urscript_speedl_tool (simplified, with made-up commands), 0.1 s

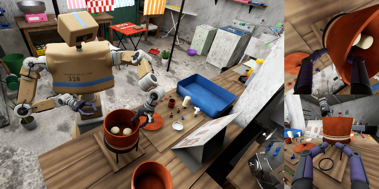R -240 713 637, 90 -4 -43, -43 2 -90, 18, tips 0 -17 146, 0 17 147. L 35 690 533, -33 94 -10, -90 -34 -28, 22, tips 0 19 145, 0 -20 147. Base. Camera 907, 6 65 76, 100 -9 0

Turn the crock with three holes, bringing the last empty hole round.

right: speedl(in_tool([0.001, -0.003, -0.002, 0.00, 0.00, 0.00]), a=5)
right: rq_move(219)
right: set_thumb([0.000, 0.000, 0.000])
right: set_index([0.000, 0.000, 0.000])
left: speedl(in_tool([-0.004, 0.000, -0.002, 0.00, 0.00, 0.00]), a=5)
left: rq_move(193)
left: set_thumb([0.000, 0.000, 0.000])
left: set_index([0.000, 0.037, 0.002])
set_base([0.000, 0.000, 0.00])
